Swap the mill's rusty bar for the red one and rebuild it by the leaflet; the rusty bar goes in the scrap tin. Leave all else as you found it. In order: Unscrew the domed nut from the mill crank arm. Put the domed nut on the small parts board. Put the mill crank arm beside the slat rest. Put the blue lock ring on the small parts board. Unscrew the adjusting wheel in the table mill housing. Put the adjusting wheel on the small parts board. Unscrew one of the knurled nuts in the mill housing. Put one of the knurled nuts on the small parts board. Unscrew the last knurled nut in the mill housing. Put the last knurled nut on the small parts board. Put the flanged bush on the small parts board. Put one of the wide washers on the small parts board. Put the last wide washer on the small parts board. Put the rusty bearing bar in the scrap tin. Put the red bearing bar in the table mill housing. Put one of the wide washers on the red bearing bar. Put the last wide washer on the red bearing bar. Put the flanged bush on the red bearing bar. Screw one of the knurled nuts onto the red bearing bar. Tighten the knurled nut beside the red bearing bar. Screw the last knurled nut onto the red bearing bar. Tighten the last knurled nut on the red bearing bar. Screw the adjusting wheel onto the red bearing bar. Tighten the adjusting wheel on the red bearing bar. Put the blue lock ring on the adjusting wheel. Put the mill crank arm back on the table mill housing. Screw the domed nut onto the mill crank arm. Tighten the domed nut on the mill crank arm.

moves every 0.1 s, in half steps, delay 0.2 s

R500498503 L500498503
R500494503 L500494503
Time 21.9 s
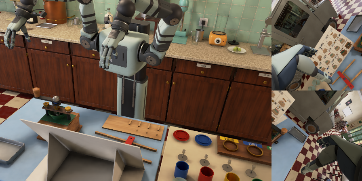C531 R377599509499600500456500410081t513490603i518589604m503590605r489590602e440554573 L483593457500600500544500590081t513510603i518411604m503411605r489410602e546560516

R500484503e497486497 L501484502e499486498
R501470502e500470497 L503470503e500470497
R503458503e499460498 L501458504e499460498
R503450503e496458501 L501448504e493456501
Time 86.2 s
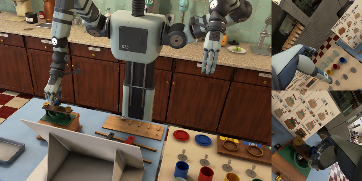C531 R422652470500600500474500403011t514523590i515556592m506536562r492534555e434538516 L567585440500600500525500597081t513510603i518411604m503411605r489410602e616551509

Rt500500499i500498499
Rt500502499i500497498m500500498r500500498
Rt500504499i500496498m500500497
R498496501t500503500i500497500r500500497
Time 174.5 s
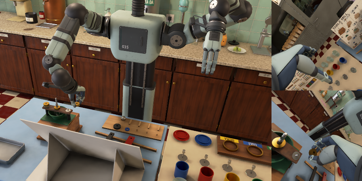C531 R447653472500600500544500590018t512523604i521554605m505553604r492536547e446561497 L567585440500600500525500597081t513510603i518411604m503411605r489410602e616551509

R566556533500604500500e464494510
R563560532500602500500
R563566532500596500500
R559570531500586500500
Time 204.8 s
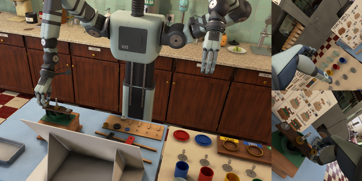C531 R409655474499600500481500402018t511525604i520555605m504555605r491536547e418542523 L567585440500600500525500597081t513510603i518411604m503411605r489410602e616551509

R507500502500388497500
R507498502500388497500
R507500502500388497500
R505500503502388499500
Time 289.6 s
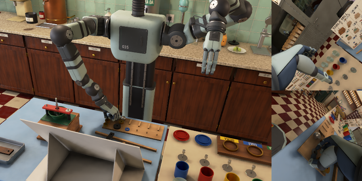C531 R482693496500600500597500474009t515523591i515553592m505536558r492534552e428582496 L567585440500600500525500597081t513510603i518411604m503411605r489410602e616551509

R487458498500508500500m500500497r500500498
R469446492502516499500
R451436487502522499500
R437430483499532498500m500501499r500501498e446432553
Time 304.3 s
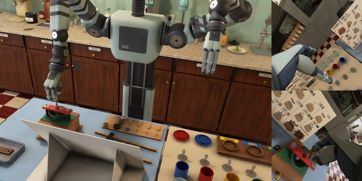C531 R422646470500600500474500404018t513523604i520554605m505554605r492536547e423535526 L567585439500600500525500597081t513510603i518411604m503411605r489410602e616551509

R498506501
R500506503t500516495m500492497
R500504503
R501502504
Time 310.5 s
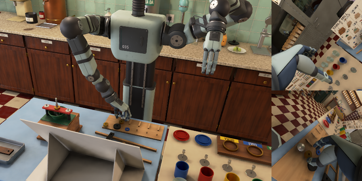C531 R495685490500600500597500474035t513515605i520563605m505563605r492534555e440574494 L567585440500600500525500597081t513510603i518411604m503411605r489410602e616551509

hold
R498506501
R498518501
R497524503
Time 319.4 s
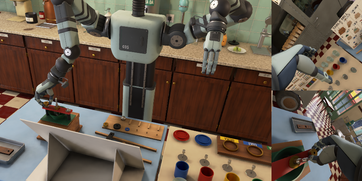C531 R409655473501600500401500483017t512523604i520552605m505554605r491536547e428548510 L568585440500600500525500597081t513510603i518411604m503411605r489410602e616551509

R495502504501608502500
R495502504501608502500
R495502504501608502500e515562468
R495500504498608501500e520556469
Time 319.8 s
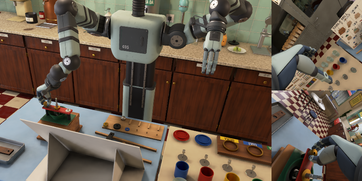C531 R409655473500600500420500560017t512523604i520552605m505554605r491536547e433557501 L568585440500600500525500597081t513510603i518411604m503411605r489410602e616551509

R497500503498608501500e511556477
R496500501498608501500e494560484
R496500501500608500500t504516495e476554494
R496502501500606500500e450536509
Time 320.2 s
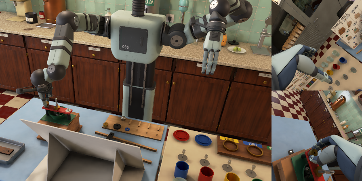C531 R409655474500600500490500599017t511523604i520552605m505554605r491536547e435569496 L568585440500600500525500597081t513510603i518411604m503411605r489410602e616551509

R496502501498578501500
R496500501497534500500
R496500501499508498500
hold
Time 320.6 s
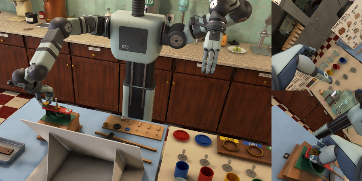C531 R409655473500600500553500585017t512525604i520553605m505555606r491536547e426576498 L567585440500600500525500597081t513510603i518411604m503411605r489410602e616551509

hold
Rt503513496
R496502501497496500500t501506499i499496499m500495499
R496502501497494500500t499500500i500499500m500500501
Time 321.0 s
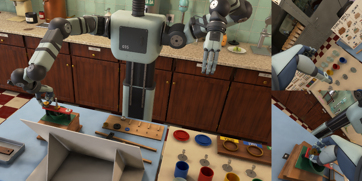C531 R409655473500600501554499584017t513525604i520554605m505555606r491536547e426577498 L568585440500600500525500597081t513510603i518411604m503411605r489410602e616551509

R496500501500494500500t500499500i500501500m500501500
R496502501500494500500
R497502503500494500500t500499500i500501500m500501499
R497500503499486498500t500498500i500501500m500501500
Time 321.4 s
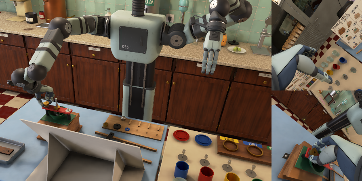C531 R409655473500600501552499586020t512523604i520555606m505557606r491536547e427576497 L567585440500600500525500597081t513510603i518411604m503411605r489410602e616551509

R497498503499450498500t500495500i500506500m500505500r500500501
R498498504499412498500t500495500i499507499m500505499r500499504
R501498504499394498500i499505500m500504499r501498505
R503498503500392500500i500502500m500501499r501498506
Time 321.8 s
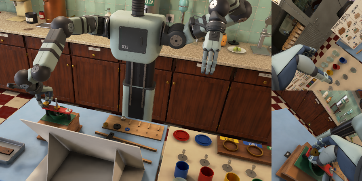C531 R409656473500600500527500596027t512521604i520559606m505561606r491536547e430575496 L567585440500600500525500597081t513510603i518411604m503411605r489410602e616551509

R500498503500392500500t500499500m500499500r500499505
R498498504499392498500i500499500
R500498503499392498500r500500502
R500500503499392498500
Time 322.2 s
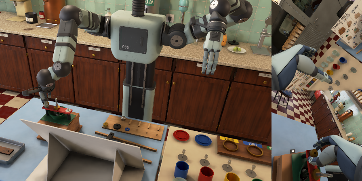C531 R409656473500600500447500585032t512518604i520562605m505562605r492534554e440563497 L568585439500600500525500597081t513510603i518411604m503411605r489410602e616551509

R500500503500392500500
R500498503500392500500t500499500
R500498503499392498500
R500500503497394497500
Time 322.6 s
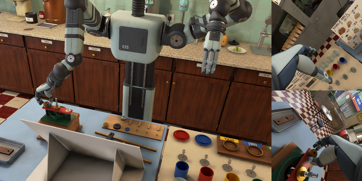C531 R409656473500600501402500519031t512518604i520562605m505562605r492534555e444551502 L567585440500600500525500597081t513510603i518411604m503411605r489410602e616551509

R498500501499400498500e458474531
R498498501499406498500e451478532
R498498501499410498500
R498498501499414498500
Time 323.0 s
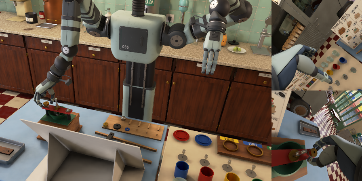C531 R409656473500600501417501444032t512517604i520562605m505562605r492534555e440543509 L567585440500600500525500597081t513510603i518411604m503411605r489410602e616551509

R498500501499416498500
R498500501499412498500
R498500501499410498500
R498500501499404498500
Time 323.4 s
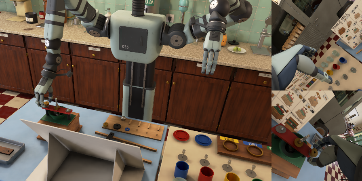C531 R409655473500600501468501405032t512517604i520562605m505562605r492534555e423541519 L567585440500600500525500597081t513510603i518411604m503411605r489410602e616551509

R500500500499396498500
R500500500499390498500
R498498501499390498500
R497498503499390498500
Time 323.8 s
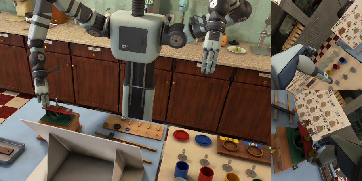C531 R409655473500600500550500414032t512517604i520562605m505562605r492534555e408549525 L567585440500600500525500597081t513510603i518411604m503411605r489410602e616551509

R500500503500390500500
R503500503500390500500
R501498504502392499500
R501498504502392499500
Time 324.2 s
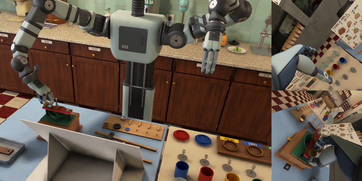C531 R409655473500600499598500479032t512517604i520562605m505562605r492534555e407560517 L567585440500600500525500597081t513510603i518411604m503411605r489410602e616551509

R501500504500392500500
R500500503500392500500
R500498503500392500500
R501498504500392500500
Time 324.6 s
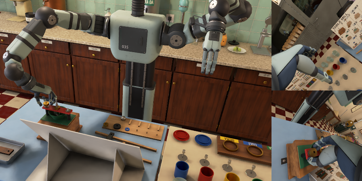C531 R409655473500600499587500549032t512517604i520562605m505561605r492534555e410569510 L567585440500600500525500597081t513510603i518411604m503411605r489410602e616551509

R503498503500392500500e588510449
R503496503502420499500
R503494503500466500500e541498483
R498500507500494500500
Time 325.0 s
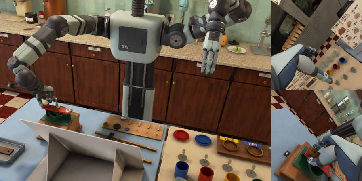C531 R409655473500600500525500597032t512517604i520562605m505561605r492534555e424575499 L567585440500600500525500597081t513510603i518411604m503411605r489410602e616551509

hold
R495500504500500500500
Rt500503500i500496500m500496500
Rt500504500i500495500m500495500
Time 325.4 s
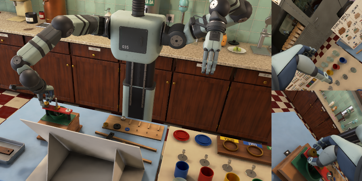C531 R409655473500600500517500598032t512517604i520562605m505561605r492534555e429574497 L567585440500600500525500597081t513510603i518411604m503411605r489410602e616551509

Ri500495500
R501500504t500504500i500495500m500495500
Ri500499500m500495500
Rt500503500m500495500
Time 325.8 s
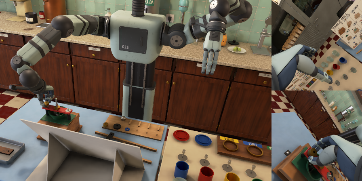C531 R409655473500600500517500598023t512521604i520557606m505557605r492534555e430574497 L567585440500600500525500597081t513510603i518411604m503411605r489410602e616551509

Rt500503501m500501500
Rt500501500i500498499m500499499
Rt501508498i499494499m500495498r500500499
Rt501514495i499490497m500490496r500500497
Rt501512496i499492498m500491497
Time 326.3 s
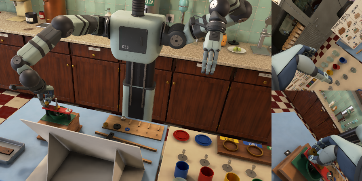C531 R409655473500600500517500598021t512523605i520557605m505556606r492534555e430574497 L567585440500600500525500597081t513510603i518411604m503411605r489410602e616551509

Rt501512497i499492498
R500500503500530500500t502514496i499491498m500491497r500500498
R500500503498574501500t502516495i499490497r500500498
R498500504498600501500t502518494i498489497m499490496r500500498
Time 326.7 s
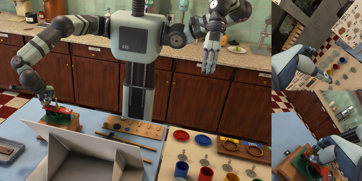C531 R410655473500600500526500597018t512524604i520555605m506554605r492534552e427574498 L568585440500600500525500597081t513510603i518411604m503411605r489410602e616551509

R498502504500608500500t501512496i499493498m499493497r500500498
R500502503500610500500t502513496i498493498m499492497r500500498
R503500503500610500500t503515495i499492498r500501498
R503500503500610500500t503518494i498491497m500491496
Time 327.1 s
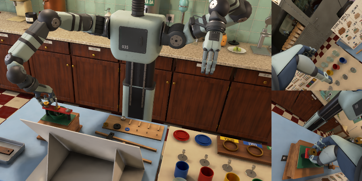C531 R409655473500600500587500549017t512524604i520554605m505553605r492534550e411569509 L567585440500600500525500597081t513510603i518411604m503411605r489410602e616551509

R503500503500610500500t503516495i499492498m500493497r500501499
R503500503500610500500t503519494m500492497r500501499e479448555
R503500503498610501500i499492497
R503500503501608502500t503520493
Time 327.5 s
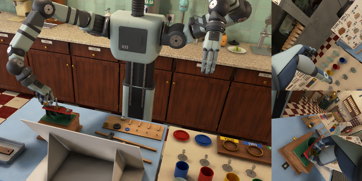C531 R409655473500600500598500478017t512523604i520553605m505552604r492535548e406561517 L567585440500600500525500597081t513510603i518411604m503411605r489410602e616551509

R504500502501608502500t504520493r500501499
R504500502501610502500t505520494i499492498
R504500502501610502500
R505500503501602502500
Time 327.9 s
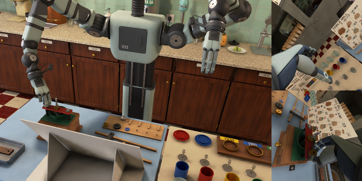C531 R409655473500600500549500413017t511523604i520553604m505552605r492536547e405550528 L567585440500600500525500597081t513510603i518411604m503411605r489410602e616551509

R505500503498594501500e535480480
R505500503498588501500
R504500502501584502500
R504500502501582502500
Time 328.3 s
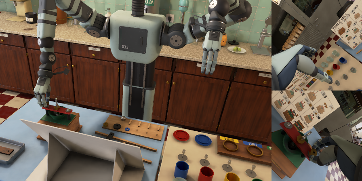C531 R409655473500600500476500403017t511524604i521553605m505553605r492536547e411544528 L567585440500600500525500597081t513510603i518411604m503411605r489410602e616551509

R504500502501584502500
R503500500503588500500
R503500500501596502500
R500500500501604502500t506519493i498490497e555532454
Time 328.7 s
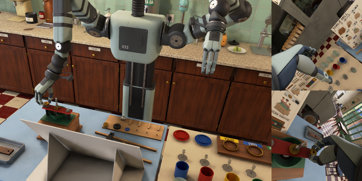C531 R409655474500600500423500436017t512524604i521554605m506553605r492536547e429542515 L567585439500600500525500597081t513510603i518411604m503411605r489410602e616551509

R500500500501608502500
R499500498501610502500
R500500497501610502500
R499500498501610502500
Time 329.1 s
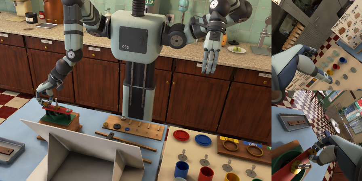C531 R409655474500600500400500509017t513524604i521554605m506553605r492536547e440548505 L568585440500600500525500597081t513510603i518411604m503411605r489410602e616551509

R499500498501612502500
R496500498498612501500
R496500498498610501500
R497498500500610500500
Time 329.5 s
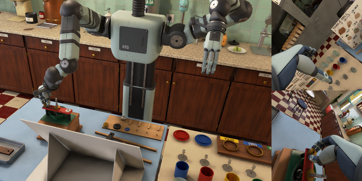C531 R410655474500600500448500586017t513524604i521554605m505553605r492536547e438562498 L568585440500600500525500597081t513510603i518411604m503411605r489410602e616551509

R497500500500610500500
R497500500498612501500e456552501
R497500503497600500500e438522517
R497500503499560498500
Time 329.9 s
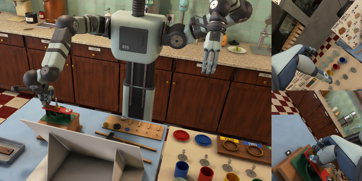C531 R410655473499600501519499598017t512524604i521554605m505553605r492536547e435573495 L568585439500600500525500597081t513510603i518411604m503411605r489410602e616551509

hold
hold
hold
Rt504513496i498493498m499493498
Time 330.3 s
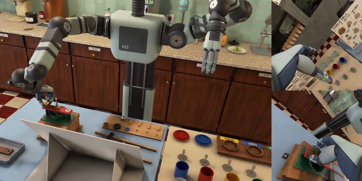C531 R410655473500600501553499585017t512524604i521554606m505553605r492536547e426576498 L567585440500600500525500597081t513510603i518411604m503411605r489410602e616551509

R497500503499496498500t501504499i499498499m500498499
R497500503499494498500t500499500i500501500m500501500
R497500503499494498500
R498500501499494498500t500499500i501501500m500501500
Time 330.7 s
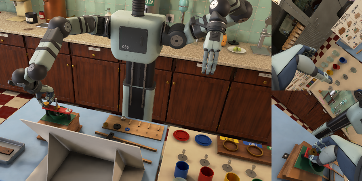C531 R410655473500600501552500585019t512523604i520555606m505554606r492536547e426576498 L568585440500600500525500597081t513510603i518411604m503411605r489410602e616551509

R500500503499486498500i500501500
R500500503499450498500t500497500i500503500m500503500
R498500501499412498500t501493500i500506500m501507499r500499503
R501498502499394498500t501494500i500505500m501507499r500498505
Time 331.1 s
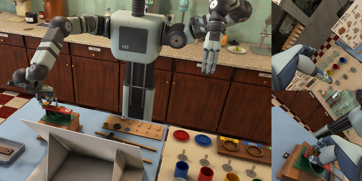C531 R409655473500600500543500590022t512522604i521557606m505556606r492536547e427575497 L567585440500600500525500597081t513510603i518411604m503411605r489410602e616551509

R503498503502390499500t500497500m500504499r500498506
R501498502502392499500m500501500r500499505
R500500503499392498500r500500504
R498500504499392498500m500499500e536442519
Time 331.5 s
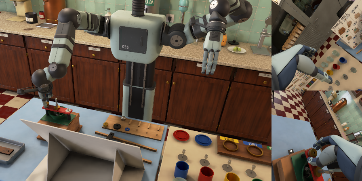C531 R410655473500600501466499594033t513516604i521562606m506563605r492534552e438566496 L568585439500600500525500597081t513510603i518411604m503411605r489410602e616551509

R498500504499392498500
R500498503499392498500
R500498503499392498500
R498500501499392498500i499500499
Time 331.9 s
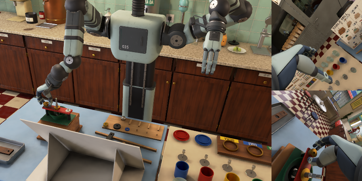C531 R410655473500600500408500538033t512517604i521562606m506562605r492534555e445553501 L567585440500600500525500597081t513510603i518411604m503411605r489410602e616551509

R498500501499394498500
R500500503499400498500i499500500
R498500504497406500500e444480533
R497498503497412500500
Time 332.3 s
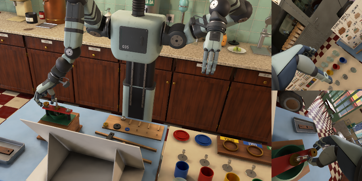C531 R410655473500600501409501459033t512517604i520562605m505562605r492534555e444545507 L568585440500600500525500597081t513510603i518411604m503411605r489410602e616551509

R498498501499416498500
R498500501499418498500
R497500500499414498500
R497500500499410498500
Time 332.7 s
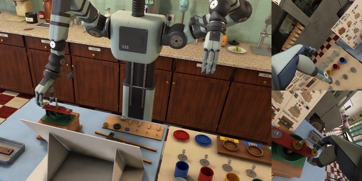C531 R410655474500600500459500409033t512517604i520562605m505562605r492534555e424541519 L567585440500600500525500597081t513510603i518411604m503411605r489410602e616551509

R498500501499404498500
R498500501500396500500
R498500501500392500500
R500500500499390498500
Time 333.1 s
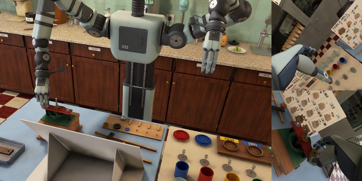C531 R409656473500600500520500402033t512517604i520562605m505562605r492534555e412545525 L567585440500600500525500597081t513510603i518411604m503411605r489410602e616551509

R500500503499390498500
R500500503499390498500
R500498503500390500500
R500498503500392500500
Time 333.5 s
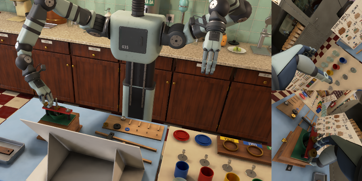C531 R409656473500600500586500448033t512517604i520562605m505562605r492534555e407554522 L567585440500600500525500597081t513510603i518411604m503411605r489410602e616551509

R501500504502392499500
R501500504502392499500
R500500503500392500500
R500500503500392500500
